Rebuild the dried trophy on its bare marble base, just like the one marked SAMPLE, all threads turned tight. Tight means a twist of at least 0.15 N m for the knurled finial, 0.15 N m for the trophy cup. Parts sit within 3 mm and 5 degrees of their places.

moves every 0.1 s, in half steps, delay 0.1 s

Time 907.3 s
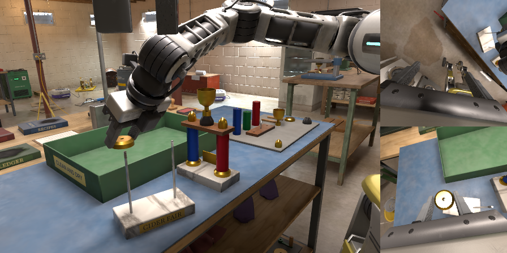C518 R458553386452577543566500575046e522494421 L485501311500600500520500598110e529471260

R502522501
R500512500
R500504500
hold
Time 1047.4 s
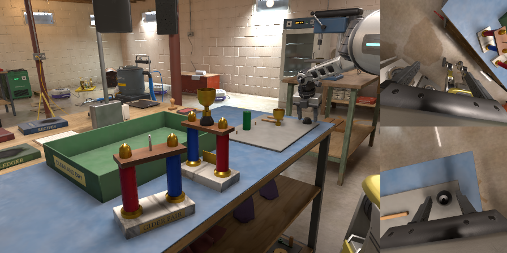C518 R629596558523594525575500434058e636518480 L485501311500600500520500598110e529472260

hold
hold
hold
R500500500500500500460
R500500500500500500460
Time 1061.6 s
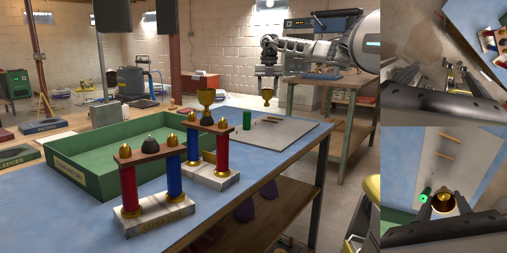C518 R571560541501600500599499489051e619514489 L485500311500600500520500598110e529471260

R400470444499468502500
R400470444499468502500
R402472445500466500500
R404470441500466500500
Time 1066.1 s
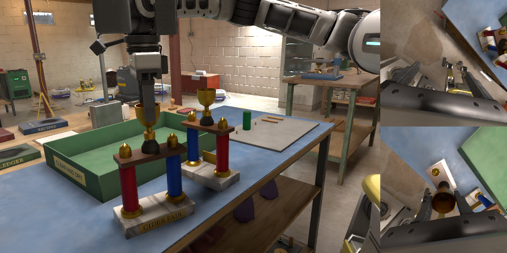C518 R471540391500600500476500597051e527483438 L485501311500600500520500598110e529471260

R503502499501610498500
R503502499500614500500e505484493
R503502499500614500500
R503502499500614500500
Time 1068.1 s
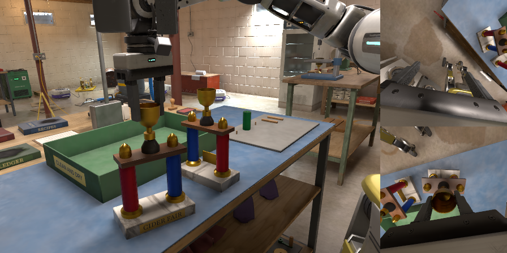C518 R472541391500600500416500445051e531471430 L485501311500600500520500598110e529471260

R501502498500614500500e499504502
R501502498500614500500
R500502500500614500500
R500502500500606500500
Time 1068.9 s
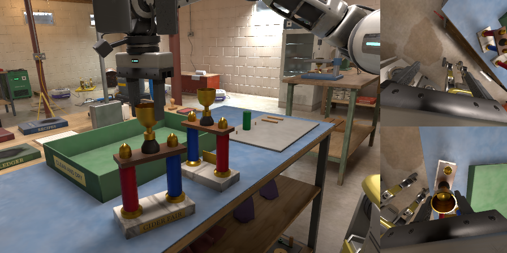C518 R472541391500600500417500556062e532469427 L485500311500600500520500598110e529472260

hold
R499500502500490500500
R499500502500450500500
R500500500500406500500
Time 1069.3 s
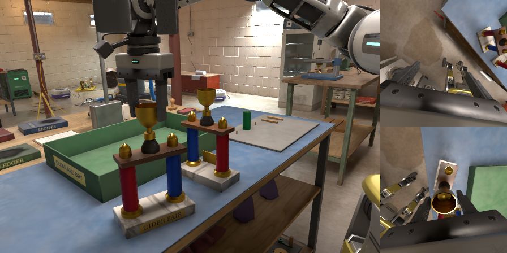C518 R472541391500600500409500541062e531469428 L485500311500600500520500598110e529472260

R500500500500386500500
R500500500500382500500
R500500500500382500500
R502500501500382500500
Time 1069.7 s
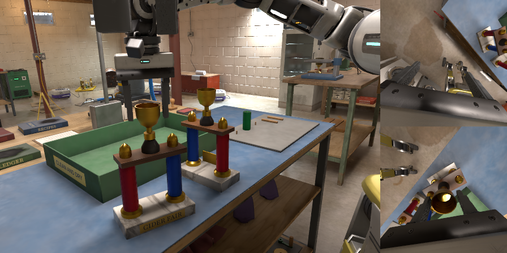C518 R472541391500600500406500466062e530473431 L485500311500600500520500598110e529472260

R502500501500382500500
R500500500500382500500e496512509
R500500500500382500500
R500500500500382500500
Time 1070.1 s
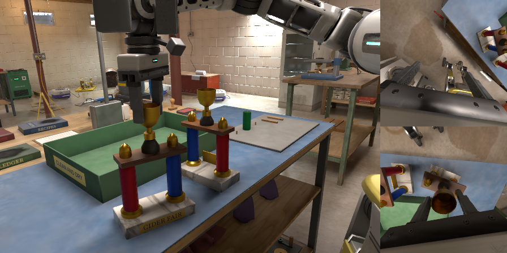C518 R472541391500600500478500402062e529477435 L485500311500600500520500598110e529471260

R500500500500382500500
R499500502500382500500
R500500500500382500500
R500502500498382499500
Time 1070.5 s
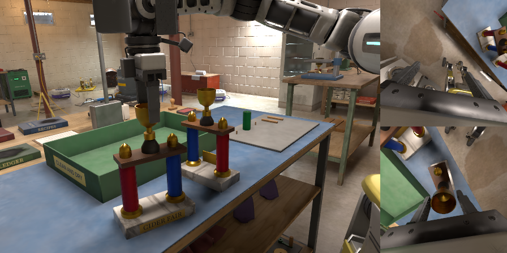C518 R472541391500600500554500416062e528480436 L485501311500600500520500598110e529471260

R500500500500382500500e498510503
R500500500500382500500
R500500500500382500500
R499500502500382500500
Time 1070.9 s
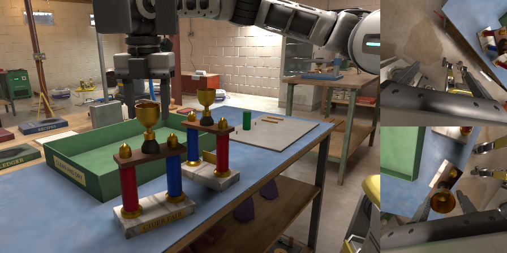C518 R472541391500600500599500489062e527483437 L485501311500600500520500598110e529472260

R500500500500382500500
R500500500500382500500
R500500500500382500500e497506501
R498500499500382500500
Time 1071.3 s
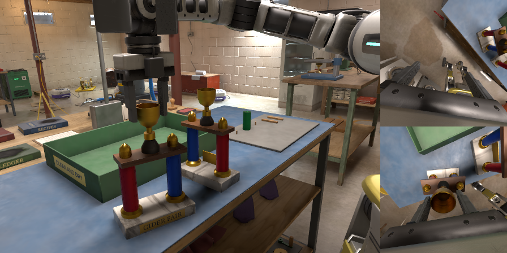C518 R472541392500600500562500578062e527486439 L485500311500600500520500598110e529471260

R498500499500382500500
R500502500500382500500
R500500500500382500500
R500500500500390500500
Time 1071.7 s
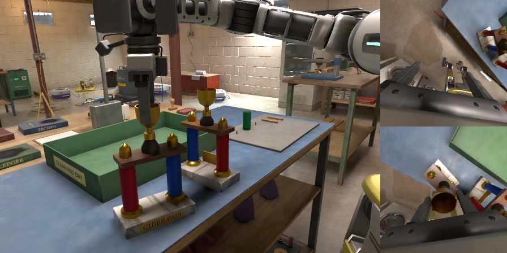C518 R472541391500600500478500597062e526489439 L485501311500600500520500598110e529471260

R500500500500432500500
R500500500500476500500
hold
hold
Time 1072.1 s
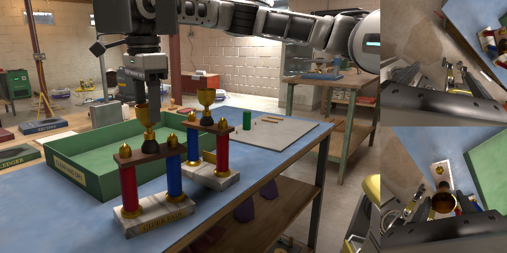C518 R472541391500600500449500586062e526490439 L485501311500600500520500598110e529472260

R500500500500500500488
hold
hold
hold
R501500498500510500500
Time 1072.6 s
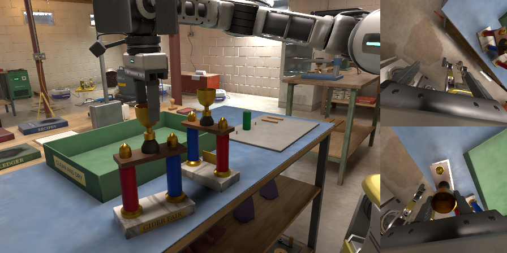C518 R472541391500600500449500586050e526490439 L485501311500600500520500598110e529472260

R500500500500550500500
R500500500500594500500e502486497
R500500500500614500500
R500500500500618500500
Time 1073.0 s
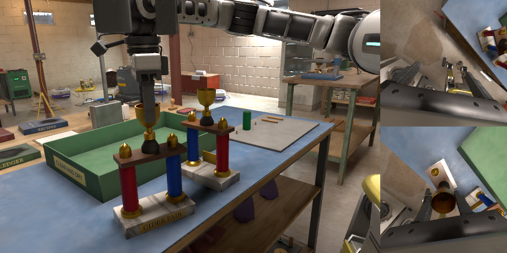C518 R472541391500600500495500600050e526488439 L485501311500600500520500598110e529472260

R500500500500618500500
R500500500500618500500
R500500500500618500500
R500500500500618500500e502484494
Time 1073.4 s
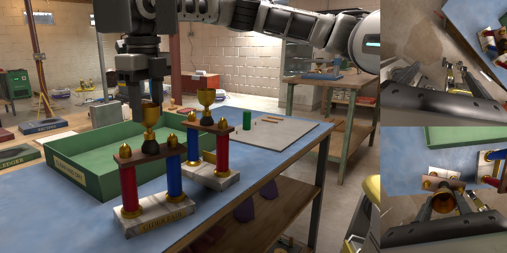C518 R472541391500600500567500575050e527486438 L485500311500600500520500598110e529472260

R500500500500620500500
R500500500500620500500
R500500500500618500500
R501500498500618500500
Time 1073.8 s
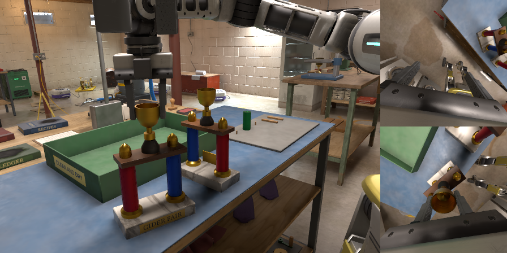C518 R472541391500600500600500494050e527483437 L485500311500600500520500598110e529472260

R501500498500618500500
R501500498500618500500e506480492
R501500498500618500500
R501500498500618500500
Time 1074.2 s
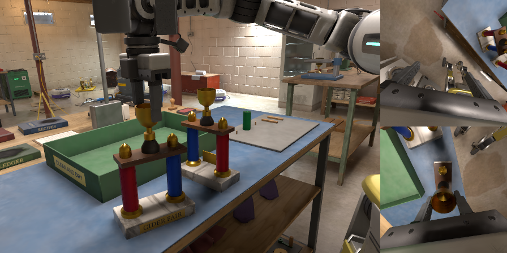C518 R472541391500600500558500418050e528480436 L485501311500600500520500598110e529472260

R501500498500618500500
R501500498500618500500
R501500498502618501500
R501500498502618501500
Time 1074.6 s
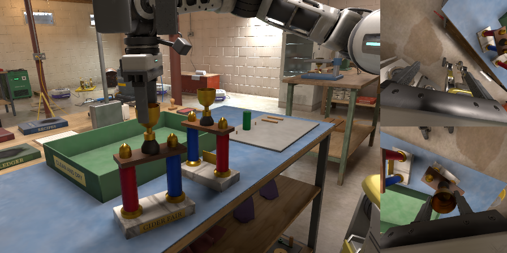C518 R472541391500600500472500404050e529477435 L485501311500600500520500598110e529472260

R501500498500618500500e506478485
R499498497500618500500
R498498499500618500500
R498498499499618502500
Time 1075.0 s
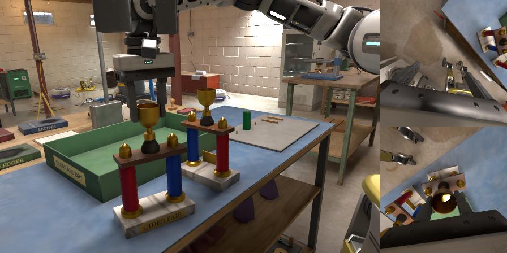C518 R472541391500600501408501462050e530473431 L485500311500600500520500598110e529471260

R500498500500618500500
R500500500500610500500
R500500500500568500500
R500500500500524500511
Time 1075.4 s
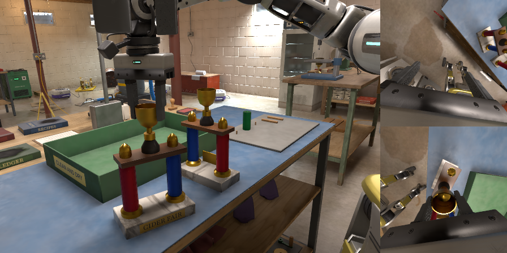C518 R471541391500600500411500546050e531470429 L485501311500600500520500598110e529471260

hold
hold
hold
R502500501500492500500
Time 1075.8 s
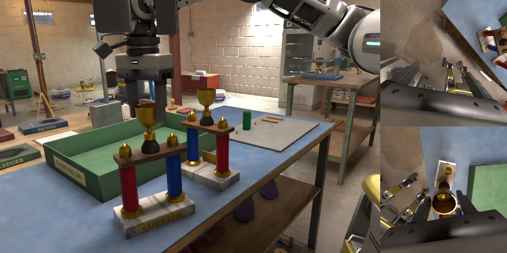C518 R472541391500600500417500556061e531470428 L485501311500600500520500598110e529471260

R502500501500450500500
R500500500500406500500
R500500500500386500500
R500500500500382500500e495514511
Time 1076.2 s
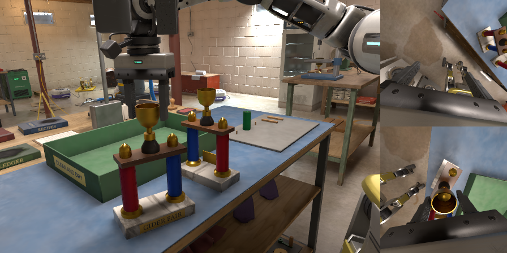C518 R472541391500600500402500522061e531471430 L485500311500600500520500598110e529471260

R500500500500382500500
R500498500500382500500
R500500500500382500500
R500502500500382500500
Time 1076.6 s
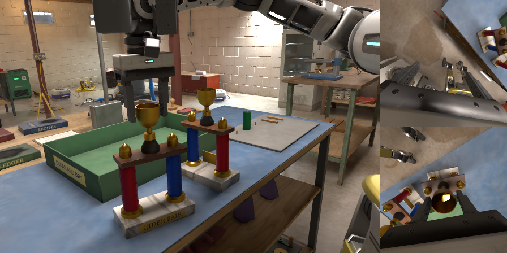C518 R472541391500600500430500429061e529476433 L485500311500600500520500598110e529472260

R500500500500382500500
R500500500500382500500
R500500500500382500500
R501500503500382500500e499510509
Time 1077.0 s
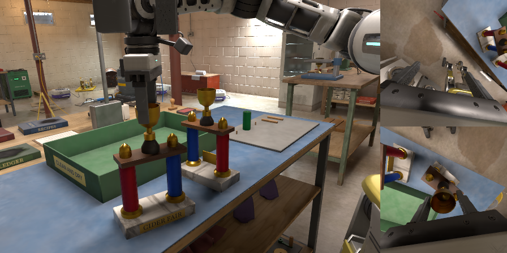C518 R472541391500600500500500400061e528479435 L485500311500600500520500598110e529472260

R500500500500382500500
R500500500500382500500
R499500502500382500500
R499502502500382500500
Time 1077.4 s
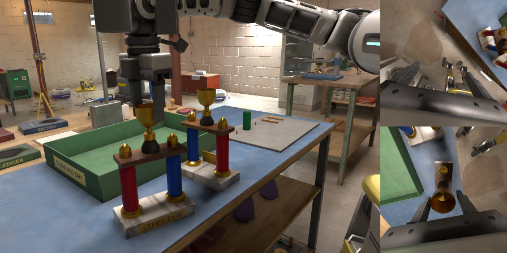C518 R472541391500600500585500447061e527483437 L485500311500600500520500598110e529471260

R500500500500382500500
R501500498501382498500e498506499
R498500499500382500500
R498500499500382500500
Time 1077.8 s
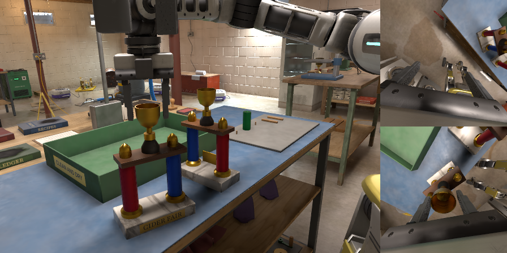C518 R472541391500600501594500533061e527485438 L485501311500600500520500598110e529472260

R500500500500382500500
R500500500500382500500
R500500500501382498500
R500500500501382498500
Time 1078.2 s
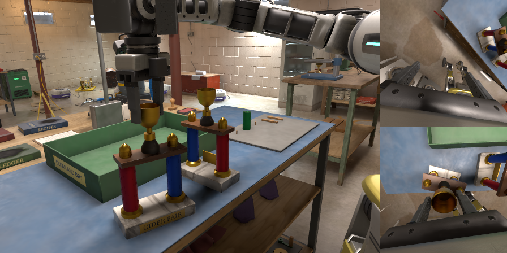C518 R472541391500600500543500590061e526487439 L485501311500600500520500598110e529472260

R500500500500382500500
R500500500500390500500e501504503
R500500500500430500500
hold
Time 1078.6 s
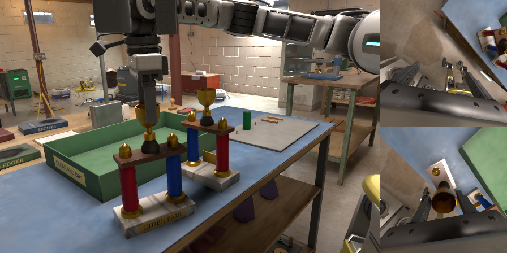C518 R472541391500600500459500591061e526489439 L485500311500600500520500598110e529471260

hold
hold
R500500500500500500488
hold
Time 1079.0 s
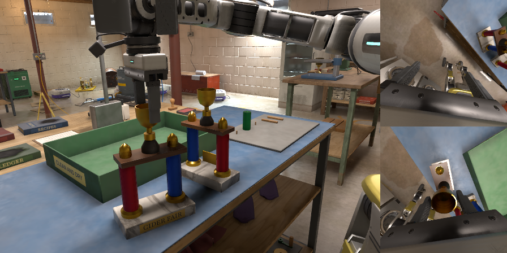C518 R472541391500600500449500586059e526489439 L485501311500600500520500598110e529471260

hold
hold
R501500498500526500500
R500502500500574500500
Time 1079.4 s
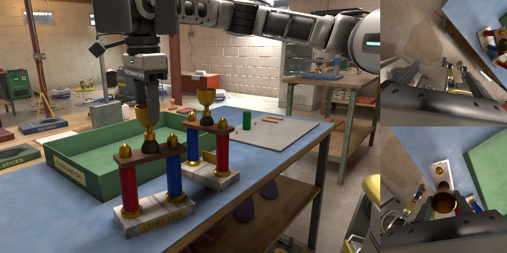C518 R471541391500600500456500590050e526489439 L485501311500600500520500598110e529471260

R500502500500608500500
R500502500500618500500
R500500500500618500500e504486498
R500500500500618500500
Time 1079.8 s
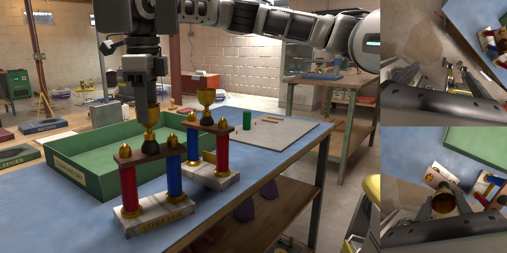C518 R471541392500600500538500592050e526487438 L485501311500600500520500598110e529472260

R500500500500618500500
R500500500500618500500
R500500500500618500500
R500500500500618500500e504486498
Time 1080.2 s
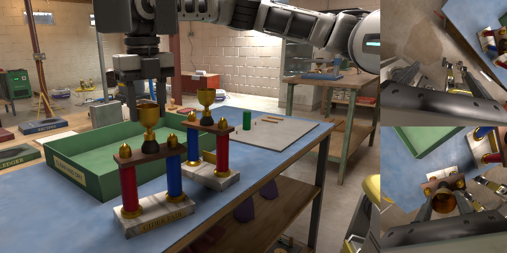C518 R472541392500600500592500538050e527486438 L485500311500600500520500598110e529472260

R500500500500618500500
R500500500502618501500
R500500500502620501500
R500500500500620500500e505482493
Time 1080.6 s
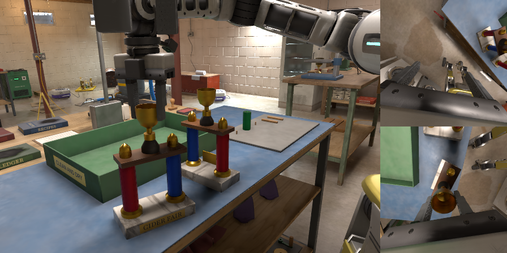C518 R472541392500600500581500442050e527482437 L485500311500600500520500598110e529471260

R500500500500618500500
R500500500500618500500
R500500500500618500500
R498500499502618501500
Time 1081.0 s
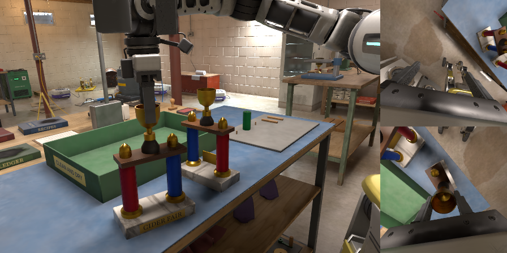C518 R472541391500600500506500400050e528479436 L485501311500600500520500598110e529472260

R498500499502618501500
R498500499500618500500e506478487
R500500500500618500500
R500500500500618500500
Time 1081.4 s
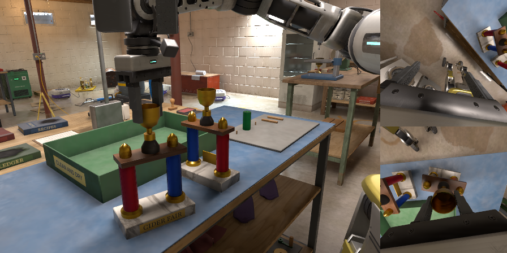C518 R472541391500600500433500425050e529476434 L485500311500600500520500598110e529471260

R498500499500618500500
R498500499500618500500
R498500499500618500500
R498500499500618500500
